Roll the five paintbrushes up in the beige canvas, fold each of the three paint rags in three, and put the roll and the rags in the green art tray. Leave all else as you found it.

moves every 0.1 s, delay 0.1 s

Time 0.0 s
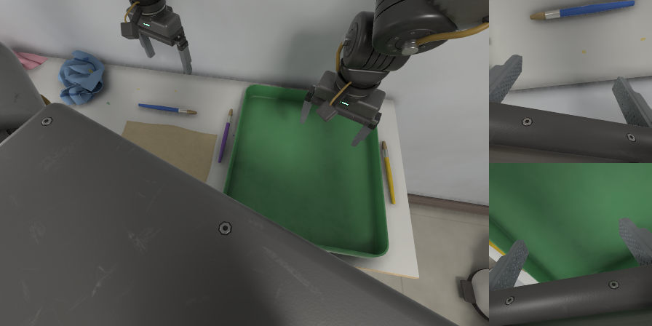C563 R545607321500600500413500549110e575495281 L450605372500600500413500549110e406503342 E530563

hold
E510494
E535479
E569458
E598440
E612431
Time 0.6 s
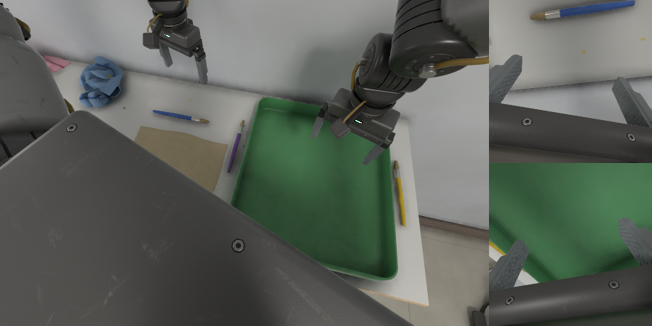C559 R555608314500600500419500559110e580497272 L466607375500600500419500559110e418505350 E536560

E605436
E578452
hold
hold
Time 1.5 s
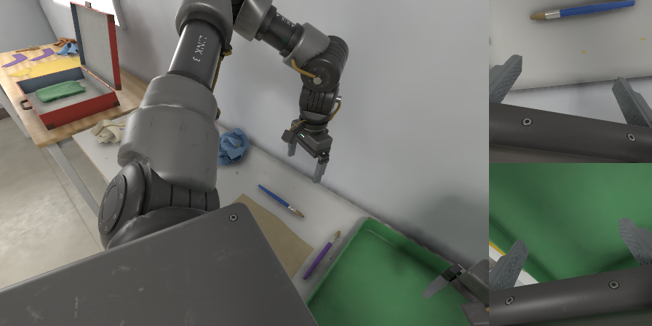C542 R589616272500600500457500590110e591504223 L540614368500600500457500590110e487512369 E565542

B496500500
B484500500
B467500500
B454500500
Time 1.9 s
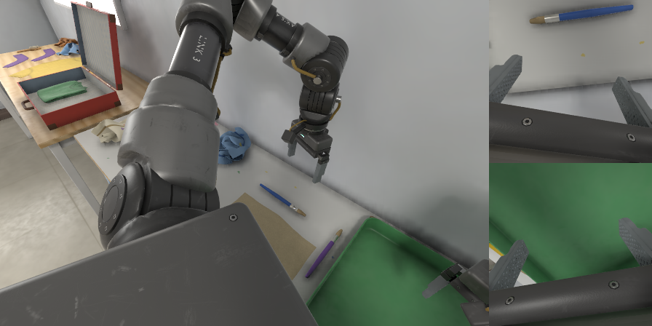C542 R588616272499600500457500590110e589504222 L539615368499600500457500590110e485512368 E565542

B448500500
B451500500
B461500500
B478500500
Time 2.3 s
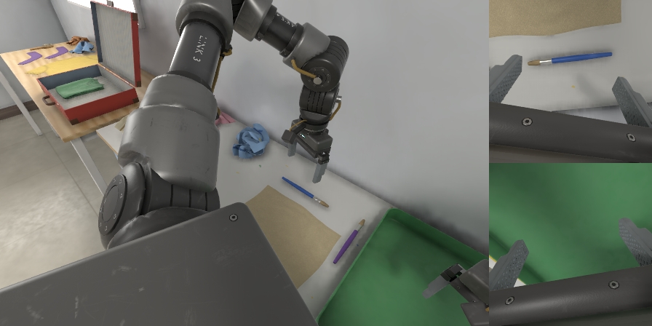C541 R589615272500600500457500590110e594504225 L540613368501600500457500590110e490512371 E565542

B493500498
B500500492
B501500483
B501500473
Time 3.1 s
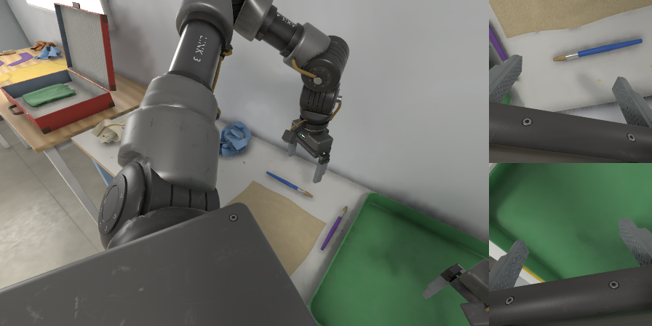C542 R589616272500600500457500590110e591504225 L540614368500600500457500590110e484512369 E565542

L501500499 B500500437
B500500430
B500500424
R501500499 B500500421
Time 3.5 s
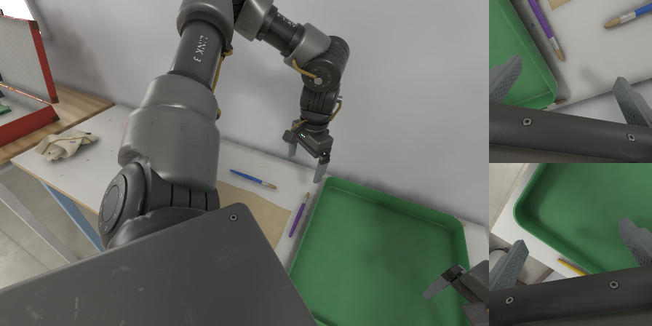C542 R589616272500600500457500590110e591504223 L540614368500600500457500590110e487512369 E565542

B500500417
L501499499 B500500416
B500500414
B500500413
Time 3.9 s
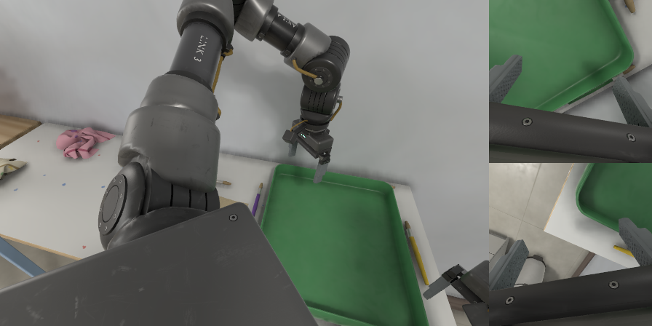C542 R589616272500600500457500590110e591504222 L541614368500600500457500590110e487512369 E565542

B500500412
B500500414
B500500417
B500500419
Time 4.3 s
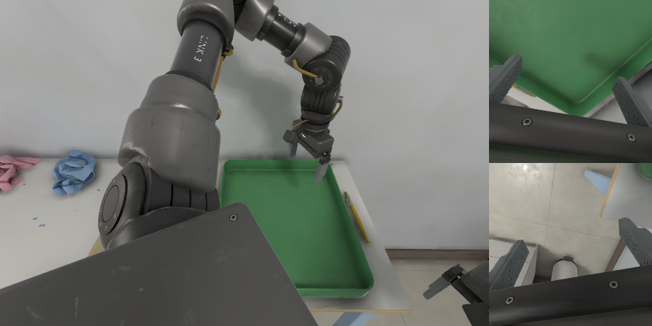C542 R589616272500600500457500590110e591504226 L541614368500600500457500590110e483512369 E565542

B500500423
B500500427
L499500500 B500500433
B500500440
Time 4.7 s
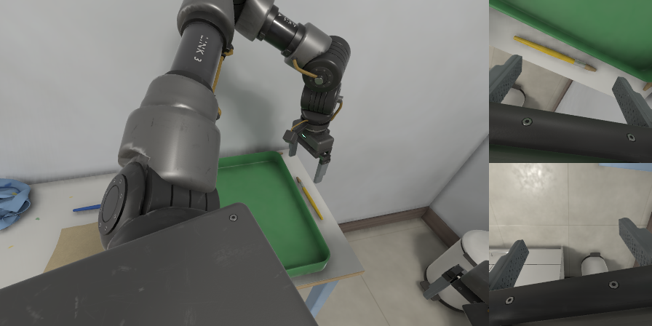C542 R589616272500600500457500590110e591504223 L540614368500600500457500590110e487512369 E565542

B500500447
B500500454
R499500500 L499500500 B500500463
R499500501 B500500471
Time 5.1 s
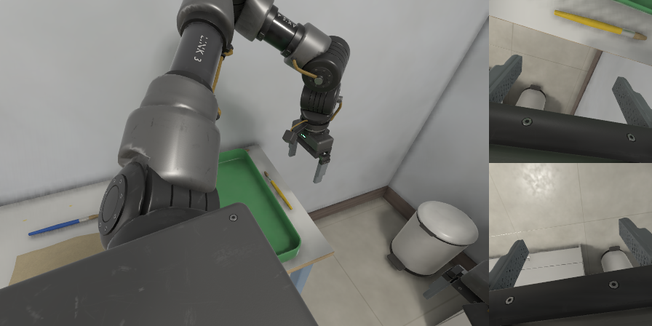C542 R589616272500600500457500590110e591504223 L540614368500600500457500590110e487512370 E565542

B500500479
B500500487
L498500501 B498500495
B491500500
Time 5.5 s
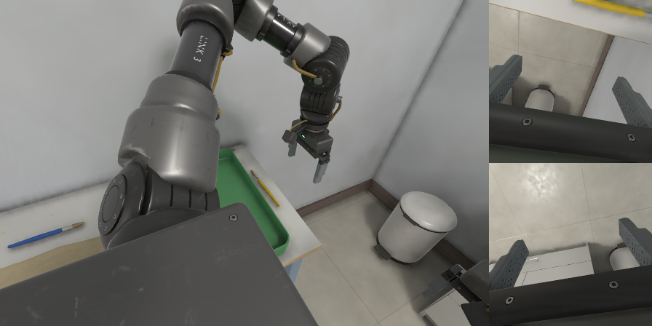C542 R589616272500600500457500590110e591504223 L540614368500600500457500590110e487512370 E565542

L498499500 B478500501
B464500500
B453500500
B444500500
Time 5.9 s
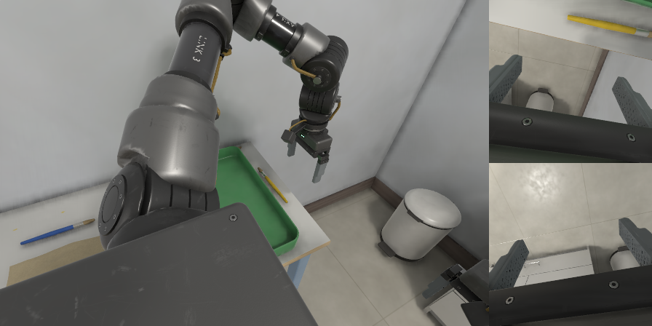C542 R589616272500600500457500590110e591504222 L540614368500600500457500590110e486512369 E565542

B437500500
L500500500 B434500499
B432500499
B435500499
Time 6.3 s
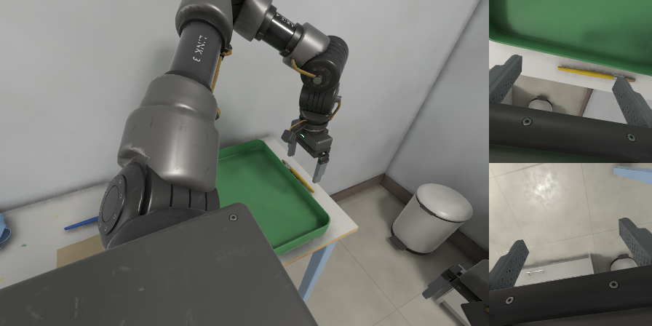C542 R589616272500600500457500590110e591504223 L540614368500600500457500590110e487512369 E565542

B440500500
B449500500
B458500500
B471500500
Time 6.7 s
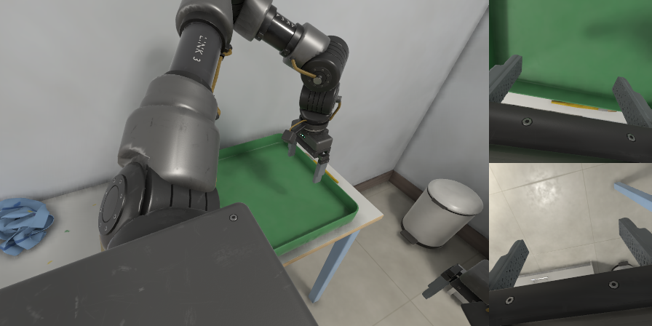C542 R589616272500600500457500590110e594504224 L540614368500600500457500590110e489512371 E565542

B485500500
R502501501 B495500502
B500500506
B501500514
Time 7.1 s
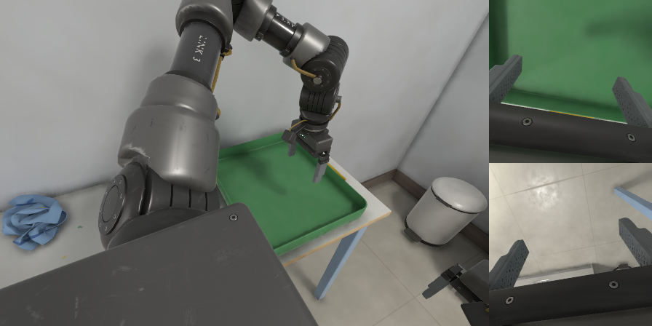C542 R589616272500600500457500590110e591504223 L540614368500600500457500590110e486512370 E565542

B501500522
R498499500 L497499500 B500500529
B500500535
R500500501 B500500541
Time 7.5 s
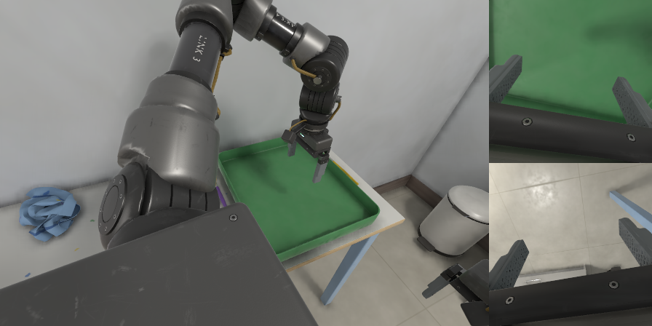C542 R589616272500600500457500590110e591504223 L540614368500600500457500590110e487512370 E565542

B500500548
L499500500 B500500553
B500500559
R499500500 B500500565
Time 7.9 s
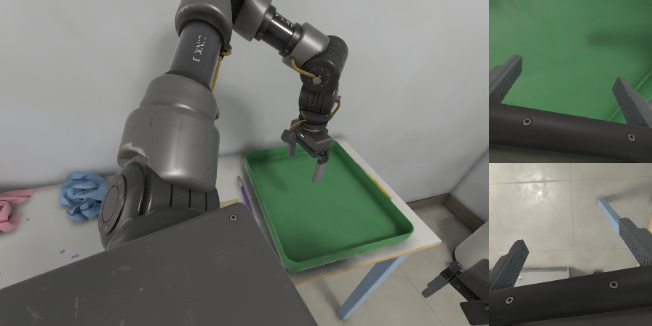C542 R589616272500600500457500590110e591504223 L539614368500600500457500590110e486512370 E565542

B500500570
B500500574
L499500500 B500500578
R499499500 B500500580
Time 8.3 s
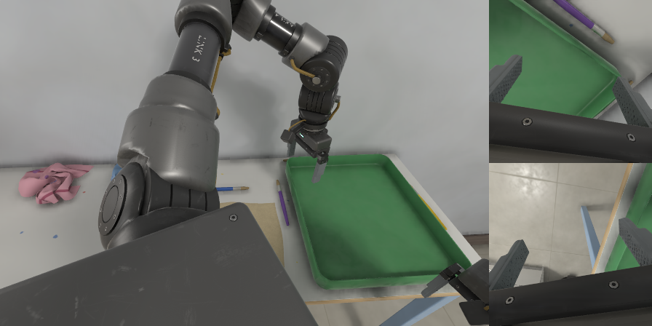C542 R589616272500600500457500590110e591504223 L539614368500600500457500590110e486512370 E565542

B500500583
B500500586
B500500588
B500500589
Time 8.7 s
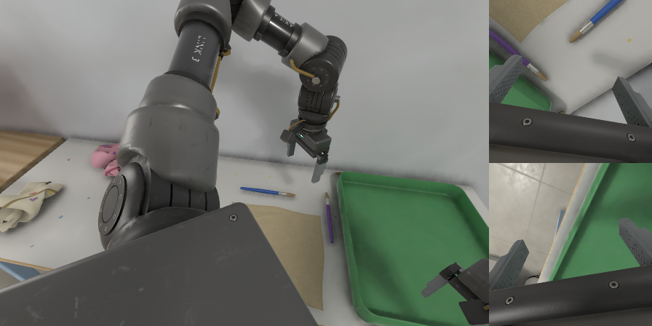C542 R589616272500600500457500590110e591504223 L539614368500600500457500590110e486512370 E565542

R500500500 B500500590
B500500589
B500500589
B500500587
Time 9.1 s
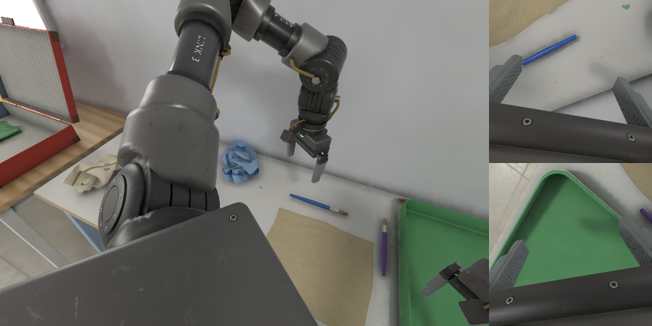C542 R589616272500600500457500590110e591504223 L539614368500600500457500590110e486512369 E565542

B500500586
B500500584
B500500580
B500500577
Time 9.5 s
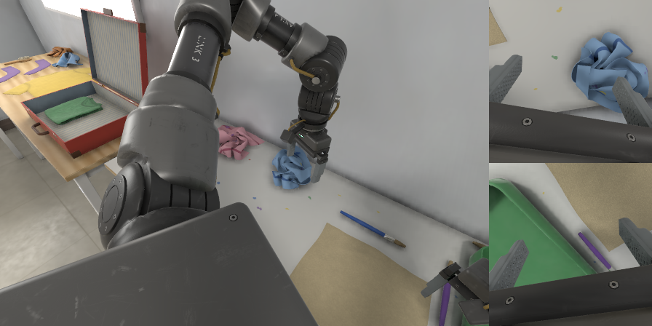C542 R589616272500600500457500590110e591504223 L539614368500600500457500590110e486512369 E565542

B500500573
B500500569
B500500564
B500500559
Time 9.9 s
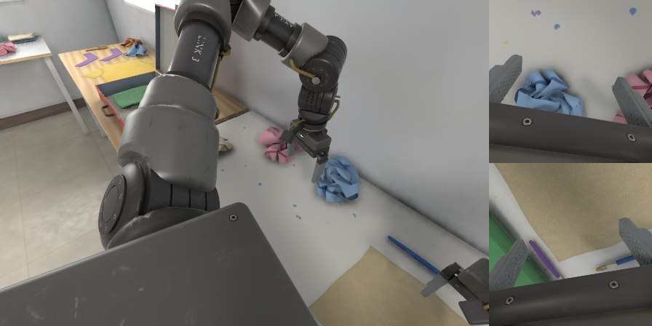C542 R589616272500600500457500590110e591504223 L539614368500600500457500590110e486512369 E565542

L501499499 B500500553
B500500547
B500500540
R501500498 L501500499 B500500535
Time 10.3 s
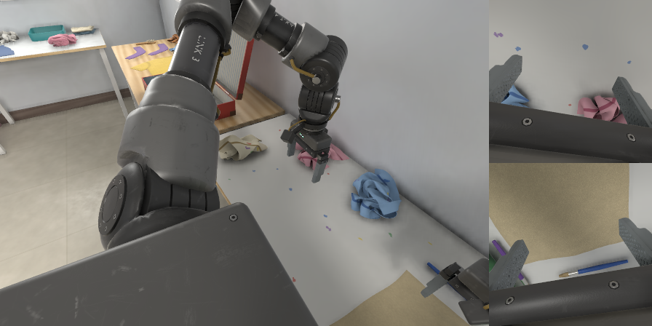C542 R589616272500600500457500590110e591504222 L539614368500600500457500590110e488512369 E565542

B500500528
B500500520
B500500513
L502499499
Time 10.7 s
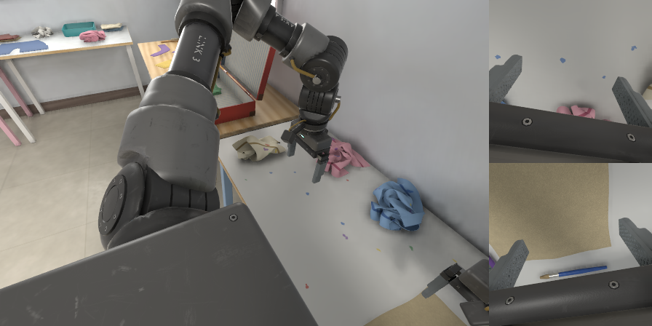C542 R589616272500600500457500590110e591504222 L540614368500600500457500590110e487512369 E565542

hold
hold
L500500500
hold
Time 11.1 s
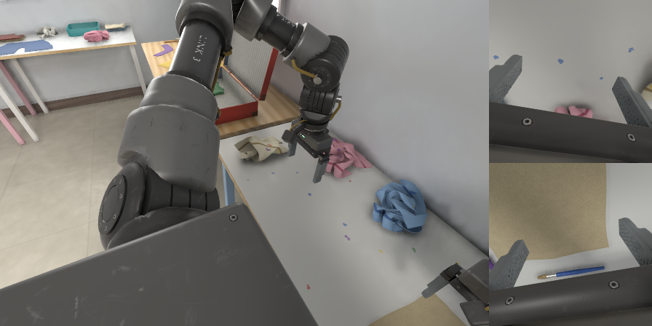C542 R589616272500600500457500590110e591504223 L540614368500600500457500590110e487512370 E565542

hold
R500500499
hold
hold
hold
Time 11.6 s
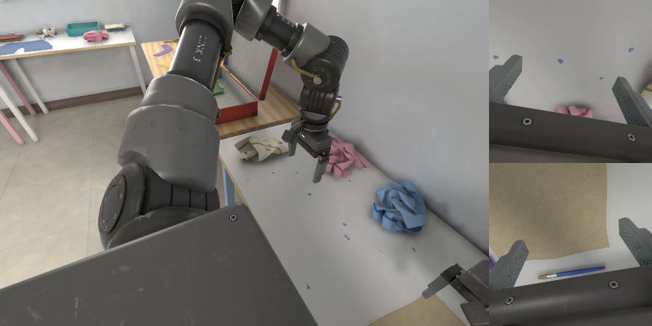C542 R589616272500600500457500590110e591504223 L540614368500600500457500590110e487512370 E565542

hold
E488503
E464507
E430514
E397521
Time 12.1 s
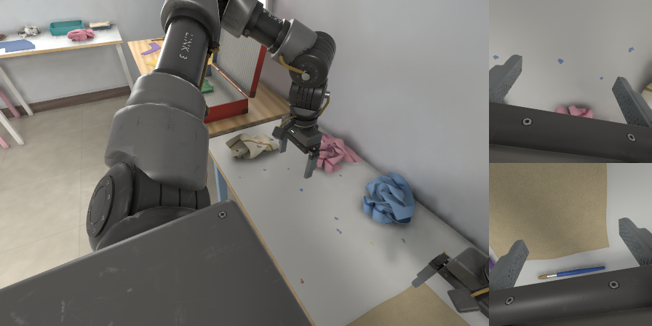C543 R585615278500600500451500587110e591504230 L529614371500600500451500587110e476512368 E561543

E370526
E355529
E351530
E360528
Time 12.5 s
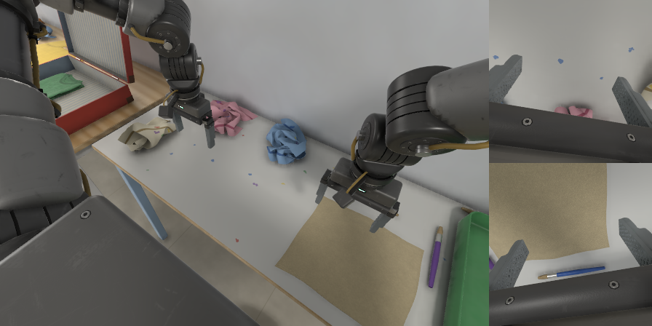C549 R546613315500600500414500551110e576501276 L452611368500600500414500550110e407509339 E531549

E381524
E413517
hold
hold
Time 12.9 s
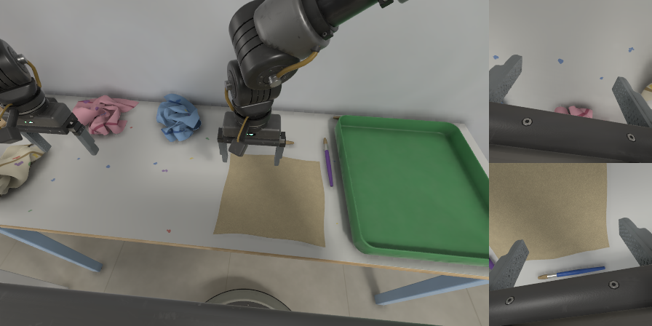C554 R497610329500600500400500502110e542499309 L389608328500600500400500502110e364507282 E502555

hold
hold
hold
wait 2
R502502507500507500495e506507506
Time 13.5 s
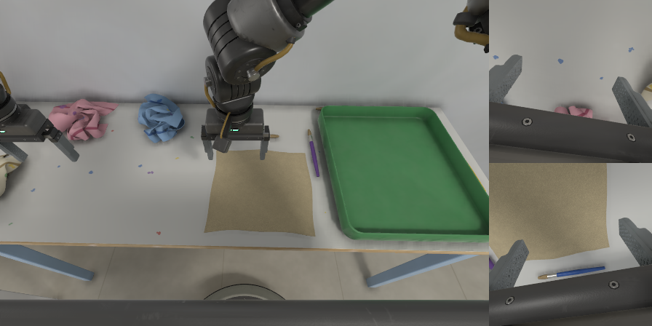C555 R494610329500600500400500499110e539499310 L386608325500600500400500499110e362506278 E500555

R503503514500515500489e510515512
R505505520500520500500
R505505520500520500495
R505505519500519500500
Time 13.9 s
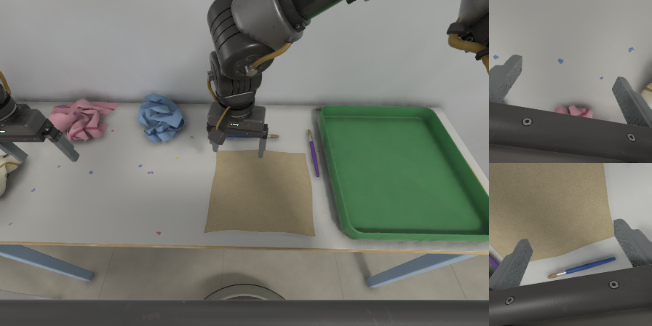C555 R495612334500600500402500519094e542503313 L386608325500600500400500499110e362506278 E500555

R504504518500519500494
R504504519500519500500
R505504519501520500495e505514508
R505505519501520500500
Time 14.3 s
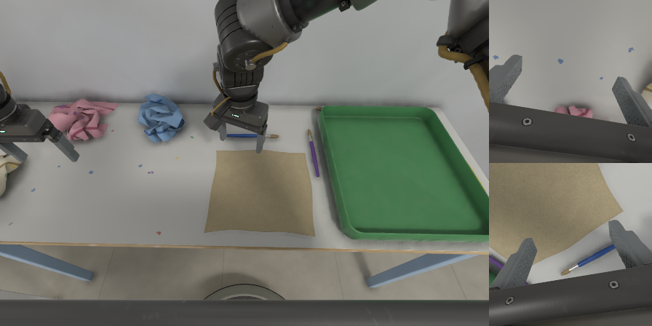C555 R497613342500600499410500543083e544507316 L386608325500600500400500499110e362506278 E500555

R504505519500519500495
R504504519500519500500e503516507
R504504519500519500494e505518508
R504504519500519500500e504518507
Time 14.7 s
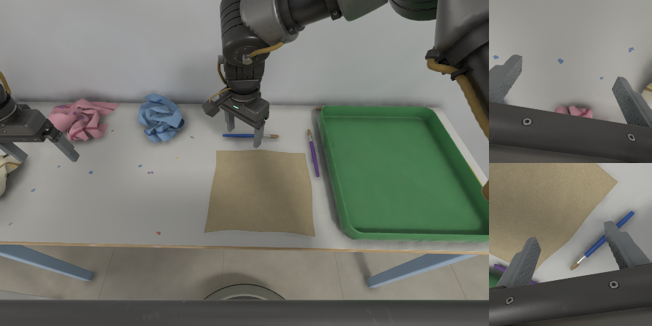C555 R498615349500600500425500566072e545513319 L386608325500600500400500499110e362506278 E500555

R505505519500519500495
R505505519501520500500
R504504519501520500494
R504504519501520500500
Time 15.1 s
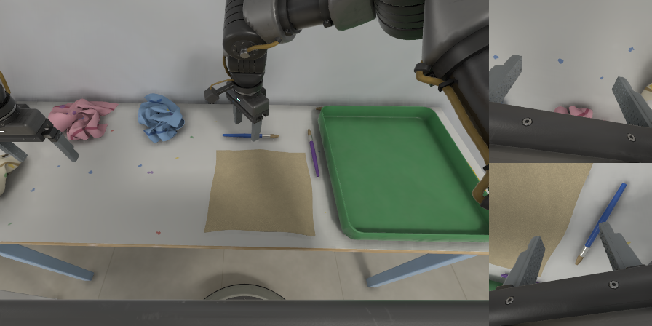C555 R500617357500600500445500583061e546519321 L386608325500600500400500499110e362506278 E500555

R504504518500519500495
R505505519500519500500
R504504519500519500494
R504505519500519500500
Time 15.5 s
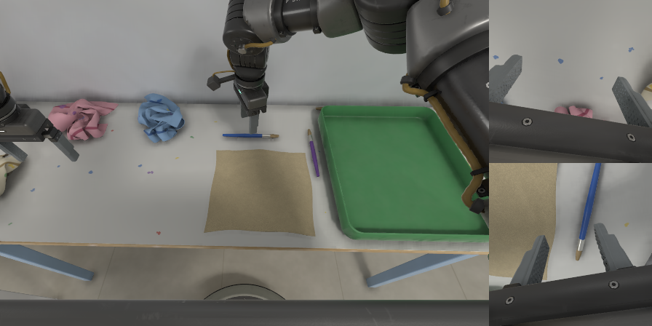C555 R502619365500600500471500596050e543526322 L386608325500600500400500499110e362506278 E500555

R504504519500519500495
R504505519500519500500
R505504518501518500500
R502503512501512500500
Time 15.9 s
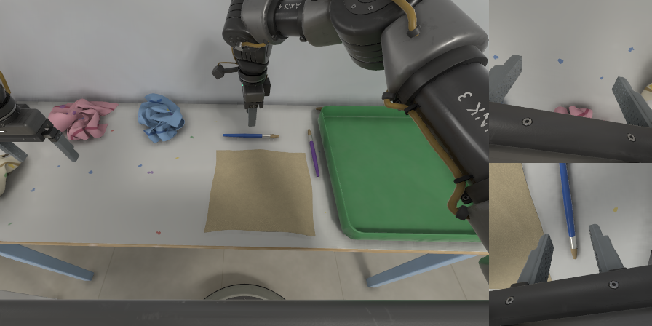C555 R503620372499600500497500600045e539532323 L386608325500600500400500499110e362506278 E500555

hold
hold
hold
R500508496500500500495
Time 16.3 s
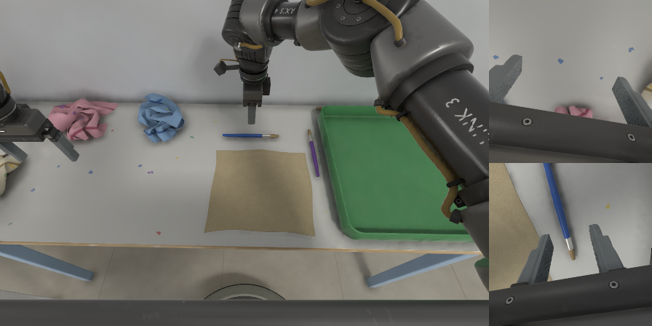C555 R503621374500600500501500600045e538533323 L386608325500600500400500499110e362506278 E500555

R500517492500500500491
R500523489
R500521491
R499521493
